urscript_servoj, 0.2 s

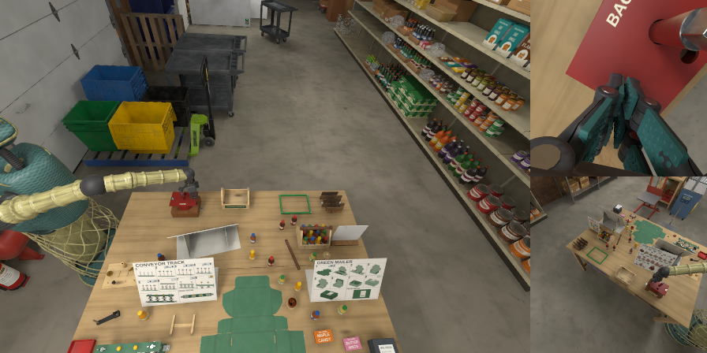R joints 112 -18 39 52 -33 -66 16, 856 279 169, 0 0 -100, -51 86 0, 3. Torso joints 704. Base. Camera 1469 -595 1518, -9 66 -75, 98 20 6
servoj([1.9496, -0.3190, 0.6875, 0.8999, -0.5758, -1.1592, 0.2803])
rq_move(249)
set_torso([0.704])
set_base([0.000, 0.000, 0.0000])

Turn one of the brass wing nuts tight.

servoj([1.9729, -0.3513, 0.6089, 0.8963, -0.4810, -1.1425, 0.7004])
rq_move(255)
set_base([0.000, 0.000, -0.0003])
